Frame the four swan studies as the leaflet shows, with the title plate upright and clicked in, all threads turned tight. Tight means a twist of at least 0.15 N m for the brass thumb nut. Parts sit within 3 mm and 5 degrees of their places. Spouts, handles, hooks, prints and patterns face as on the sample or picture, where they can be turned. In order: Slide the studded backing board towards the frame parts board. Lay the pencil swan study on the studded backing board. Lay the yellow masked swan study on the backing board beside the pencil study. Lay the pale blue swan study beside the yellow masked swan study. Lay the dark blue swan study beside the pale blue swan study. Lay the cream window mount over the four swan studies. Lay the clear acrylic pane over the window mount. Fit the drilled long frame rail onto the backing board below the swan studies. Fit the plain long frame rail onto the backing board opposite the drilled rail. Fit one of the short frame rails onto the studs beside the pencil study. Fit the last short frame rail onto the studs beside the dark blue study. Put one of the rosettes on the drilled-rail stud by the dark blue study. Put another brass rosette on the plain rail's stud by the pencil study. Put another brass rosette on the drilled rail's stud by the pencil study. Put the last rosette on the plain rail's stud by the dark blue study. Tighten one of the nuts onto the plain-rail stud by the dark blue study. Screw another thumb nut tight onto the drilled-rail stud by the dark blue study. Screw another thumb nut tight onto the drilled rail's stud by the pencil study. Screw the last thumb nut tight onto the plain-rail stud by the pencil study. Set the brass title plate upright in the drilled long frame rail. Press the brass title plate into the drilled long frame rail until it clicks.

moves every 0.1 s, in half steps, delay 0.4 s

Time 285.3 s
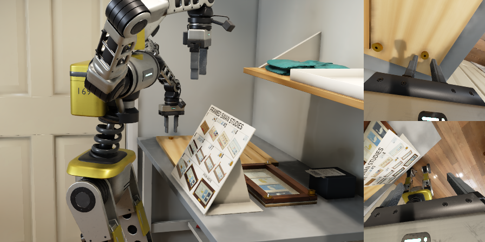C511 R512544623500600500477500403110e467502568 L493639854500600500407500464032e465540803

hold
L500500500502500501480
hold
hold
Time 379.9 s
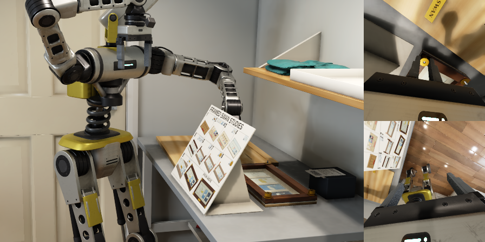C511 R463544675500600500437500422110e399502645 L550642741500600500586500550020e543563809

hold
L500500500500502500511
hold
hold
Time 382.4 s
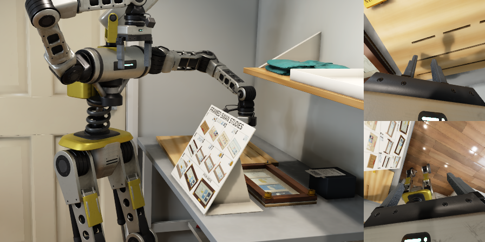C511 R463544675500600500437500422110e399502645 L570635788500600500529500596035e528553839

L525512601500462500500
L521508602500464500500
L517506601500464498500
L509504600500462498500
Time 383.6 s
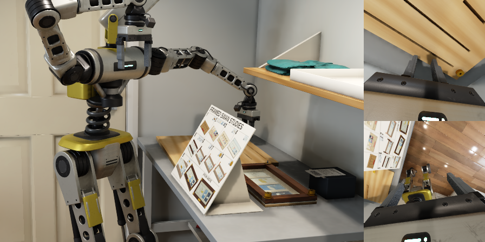C511 R463544675500600500437500422110e399502645 L581640853500600500446500584035e518550848

L475486566502472500500
L482490548500480500500
L491496527500490500500
L496500509500496500500
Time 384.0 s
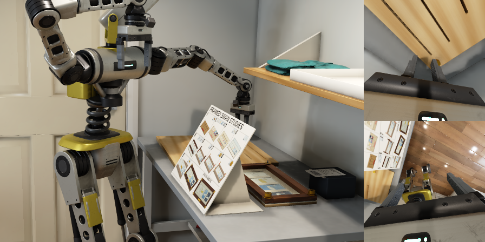C511 R463544675500600500437500422110e399502645 L576637872500600500426500567035e516549850

hold
hold
hold
hold
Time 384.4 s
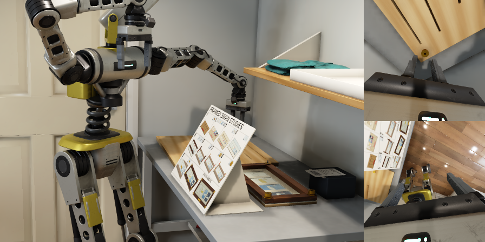C511 R463544675500600500437500422110e399502645 L572635881500600500418500557035e516549850

L498506498500508500500
L498514498500518500500
L497522495500524500500
L497526495500526500500
L497530495500520500500
L500530498502510500500
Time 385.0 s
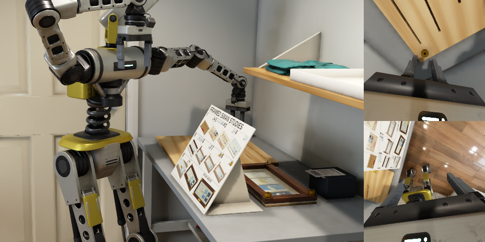C511 R463544675500600500437500422110e399502645 L572636881500600500419500558035e516549850

L500520500
hold
hold
L500498500500500500477
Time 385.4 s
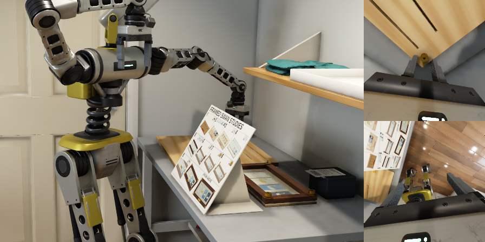C511 R463544675500600500437500422110e399502645 L572641880500600500430500571035e518550849

hold
hold
hold
hold
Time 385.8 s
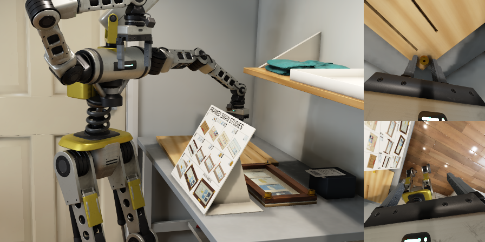C511 R463544675500600500437500422110e399502645 L571644880500600501431499572035e519552847

hold
L500480500498500500500
L501460496
L503454482500496500500
L507460463500490500500e467480522
L513468435500482500500e472484517
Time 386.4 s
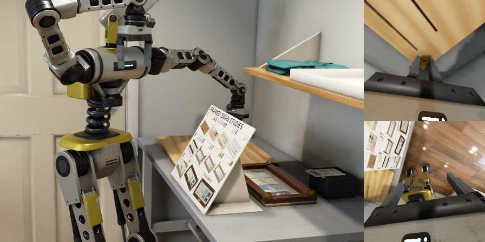C511 R463544675500600500437500422110e399502645 L572644880500600501431499572021e519551848

L515478411498474500500e484488511
L513484401500470500500
L510486398500468500500
L506486397498466502500
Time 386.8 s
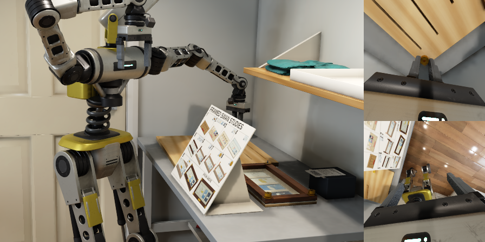C511 R463544675500600500437500422110e399502645 L572635876500600500428500570021e513547852

L506488397498464502500
L506490397498464500500
L504492397500464500500
L504494399500464500500
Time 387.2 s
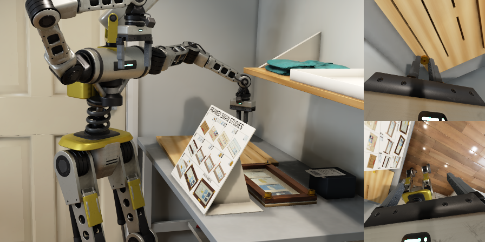C511 R463544675500600500437500422110e399502645 L575631856500600500415500553021e510544853

L504496399500464500500
L504496399500462500500
L504498399498462500500
L503500401498464500500
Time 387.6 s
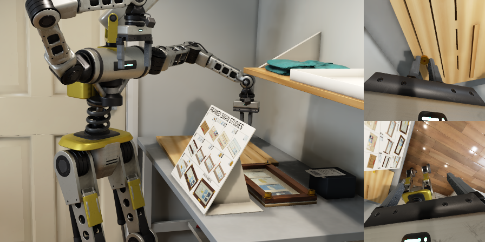C511 R463544675500600500437500422110e399502645 L576628834500600500404500529021e513545852

L505502401500464500500
L505504401500464502500
L507506402500464500500
L509510402500464500500
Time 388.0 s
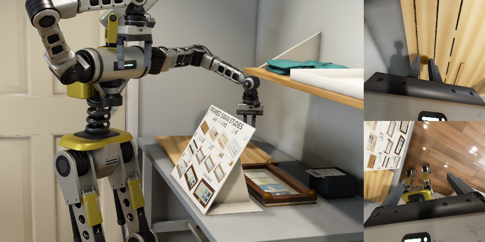C511 R463544675500600500437500422110e399502645 L577628811500600500400500503021e519548847

L511512400498464500500
L513514401500464500500e544520433
L513516401500464500500
L516516407500466498500
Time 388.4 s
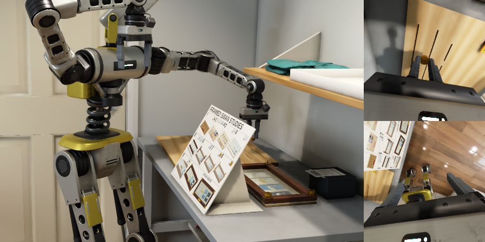C511 R463544675500600500437500422110e399502645 L578629790500600500403500476021e529554838

L515518422500470500500
L512514441498478500500
L508510461498486500500
L504506480500494500500
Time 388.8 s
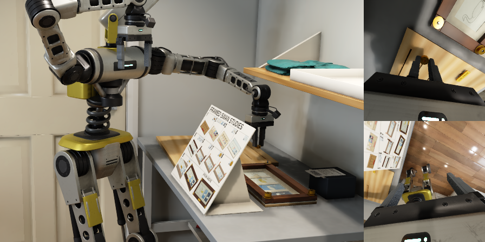C511 R463544675500600500437500422110e399502645 L581632768500600500413500451021e538559824

hold
hold
hold
hold
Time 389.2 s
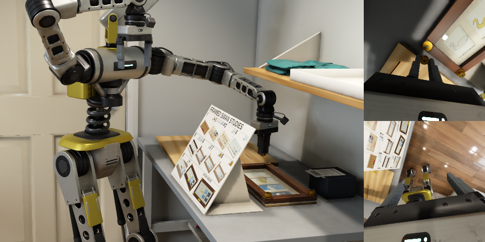C511 R463544675500600500437500422110e399502645 L584635755500600500422500437021e543563812

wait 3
L511500488
L521502476
L517508477
L509514487
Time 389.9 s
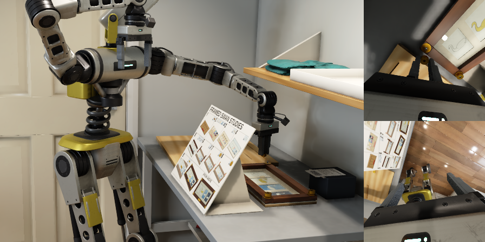C511 R463544675500600500437500422110e399502645 L584635754500600500423500436021e543563811

L505514497
L502512500
L500512500
L500512500
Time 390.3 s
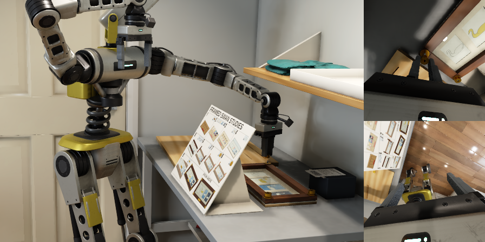C511 R463544675500600500437500422110e399502645 L587636750499600500423500436021e544564806

L500508500
hold
hold
L500502500500544500500
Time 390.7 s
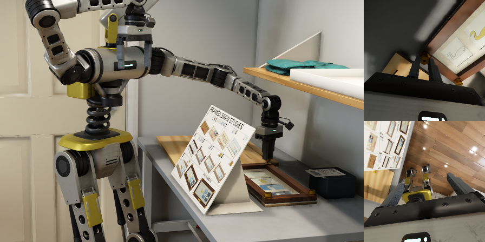C511 R463544675500600500437500422110e399502645 L587639750500600500423500437021e544565805

L500502500500588500500
L500502500500606500500
L500502500500606500500
L500502500500606500500
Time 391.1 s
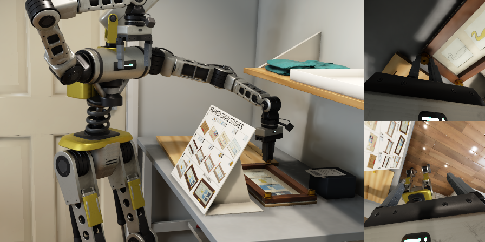C511 R463544675500600500437500422110e399502645 L587640750500600500420500439021e544566805

L500502500500608500500
L500502500500608498500
L500502500500608498500
L500502500500608500500
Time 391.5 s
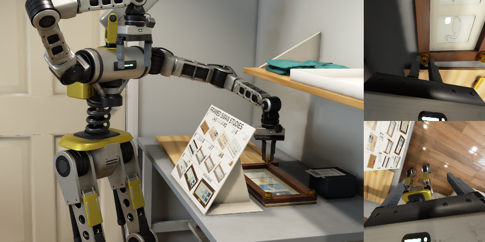C511 R463544675500600500437500422110e399502645 L587640750500600500401500512020e544566804

L500502500500606500500
L500502500500606500500
L500502500502608500500
L500502500502608500500
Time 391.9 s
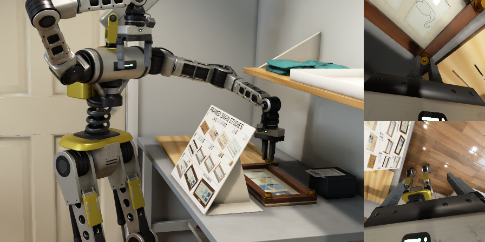C511 R463544675500600500437500422110e399502645 L588640750500600500440500580020e544565804

L500502500500600500500e502492498
L500502500500562500500
L500502500500516500511
L500502502500460500500
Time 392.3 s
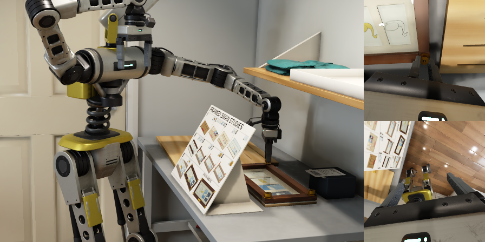C511 R463544675500600500437500422110e399502645 L588640750500600500516500599020e544565804

L500500500500414500500
L500498500500394500500
L500500500500392500500
L500500500500392500500
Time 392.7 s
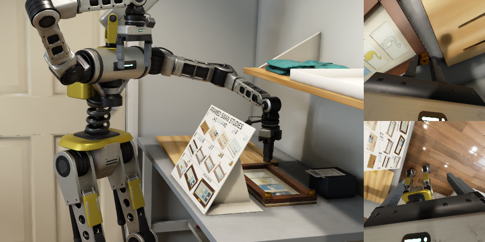C511 R463544675500600500437500422110e399502645 L588640750500600500546500589031e544564804

L500500500500392500500
L500500500500392500500
L500502500498392500500
L500500500498392500500
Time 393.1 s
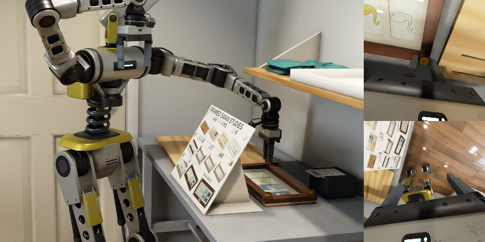C511 R463544675500600500437500422110e399502645 L588640750500600500472500596031e544565804

L500500500500392500500
L500500500500392500500
L500502500500392500500e500496500
L500500502500392502500
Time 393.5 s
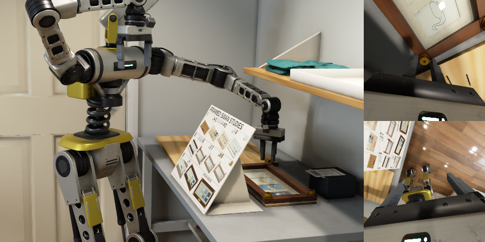C511 R463544675500600500437500422110e399502645 L587640750500600500411500546031e544566804

L500500500500392500500
L498500500500394500500
L498500498500394500500
L500500500500392500500
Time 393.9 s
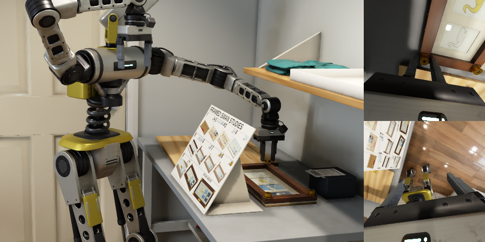C511 R463544675500600500437500422110e399502645 L587640750500600500405500467031e544566804

L500502500500392500500
L500500500500392500500
L500500500500392500500
L500500500500392500500
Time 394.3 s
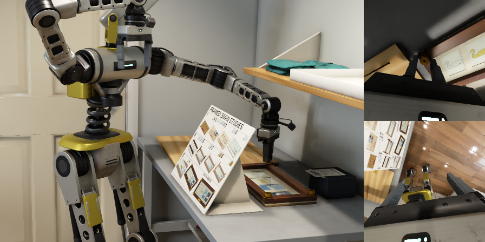C511 R463544675500600500437500422110e399502645 L587640750500600500457500410031e544566804

L500500500500392500500
L500500498500392500500
L500502500500392500500e500498500
L500502500500392500500
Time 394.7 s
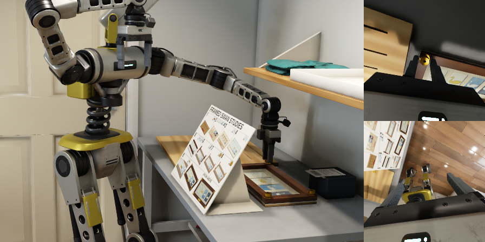C511 R463544675500600500437500422110e399502645 L587640750500600500536500407031e544567804

L500500500500400500500
L500500500500438500500
L500500500500478500500
hold
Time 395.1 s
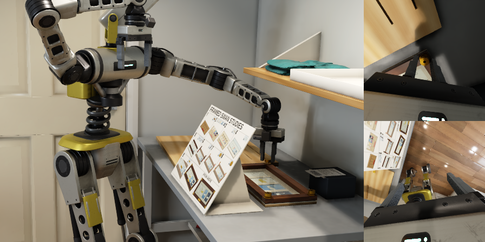C511 R463544675500600500437500422110e399502645 L587641750500600500592500462031e543568804

hold
L500500500500544500480
L500500500500590500500
L500500500500606500500
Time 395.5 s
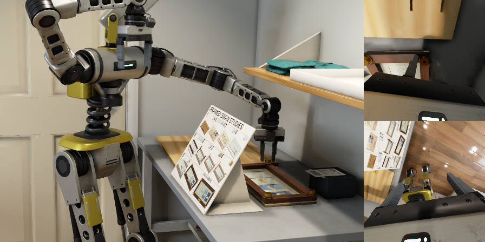C511 R463544675500600500437500422110e399502645 L587640750500600500600500499031e543568804

L500500500500608500500
L500500500500608500500
L500500500500608500500
L500500500500608500500
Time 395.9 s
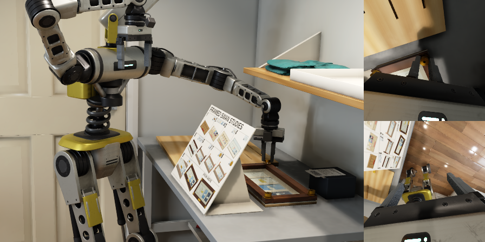C511 R463544675500600500437500422110e399502645 L587640750500600500591500458022e543568804

L500500500500608500500
L500500500500608500500
L500500500500608500500
L500500500500608500500
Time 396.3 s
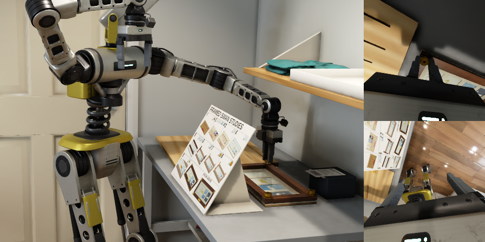C511 R463544675500600500437500422110e399502645 L587641750500600500532500405022e544568804

L500500500500608500500e502490500
L500500500500608500500
L500500502500608500500
L500500502500608500500
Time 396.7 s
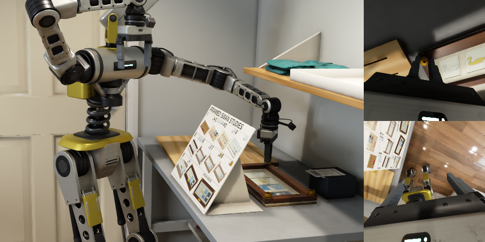C511 R463544675500600500437500422110e399502645 L587641750500600500454500411022e544567804

L500500502500608500500
L500500500500608498500
L500500500500608498500
L500500500500608500500
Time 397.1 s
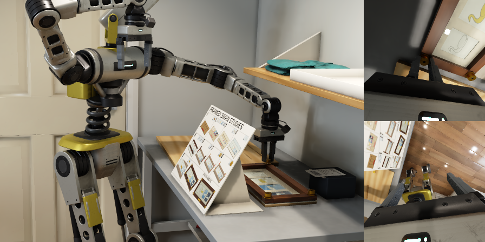C511 R463544675500600500437500422110e399502645 L587641750500600500404500472022e544566804

L500500500500608500500
L502500500500608500500
L502500500500608500500
L502500500500608498500
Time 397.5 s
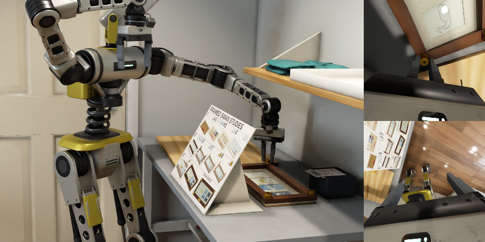C511 R463544675500600500437500422110e399502645 L587641750500600500413500550022e544566804

L502500500500608500500
L502500500500608500500
L500500500500600498500
L500500500500562498500
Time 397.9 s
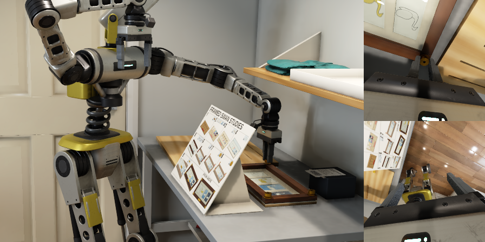C511 R463544675500600500437500422110e399502645 L587641750500600500476500597022e544566804

L500500500500516500510
L500500500500460500509e503492496
L500500500500416500500
L500500500500396500500
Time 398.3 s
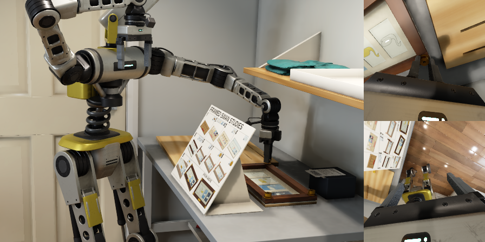C511 R463544675500600500437500422110e399502645 L587641750500600500547500588022e544565804

L500500500500392500500
L500500500500392500500
L500500500500392500500
L500500500500392500500
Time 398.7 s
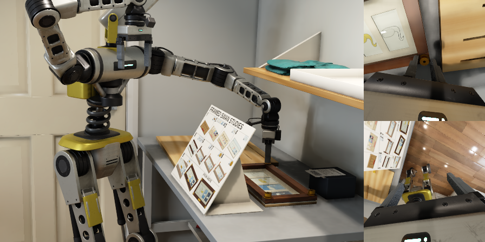C511 R463544675500600500437500422110e399502645 L587641750500600500512500599031e544564804

L500500500500392500500
L500500500498392500500
L500500500498392500500
L500500500500392500500
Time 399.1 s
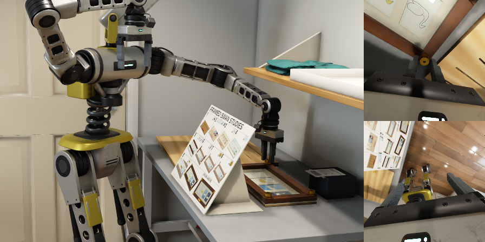C511 R463544675500600500437500422110e399502645 L587641750500600500436500577031e544565804

L500500500500392500500
L500500500500392500500
L500500500500392500500
L500500500500392500500e500496500
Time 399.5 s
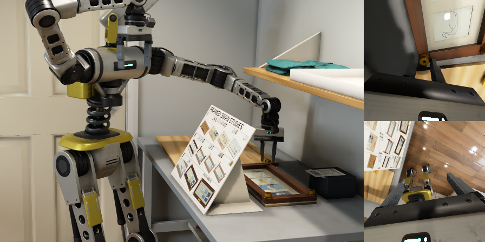C511 R463544675500600500437500422110e399502645 L587641750500600500400500507031e544566804

L500500500500392500500
L500500500500392500500
L500500500500392500500
L500500500500392500500
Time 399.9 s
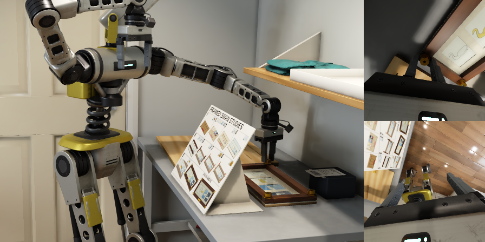C511 R463544675500600500437500422110e399502645 L587641750500600500426500433031e544567804

L500500500498392500500
L500500500498394500500
L500500500500394500500
L500500500500392502500
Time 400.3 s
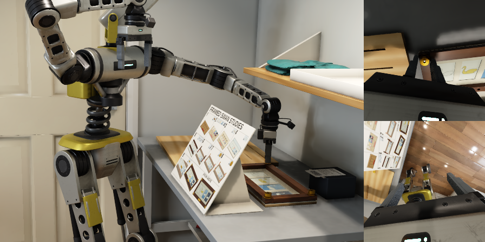C511 R463544675500600500437500422110e399502645 L588641750500600500497500400031e544567804

L500500500500392502500
L500500500500392500500
L500500500500400500500e502496500
L498500500500436500500
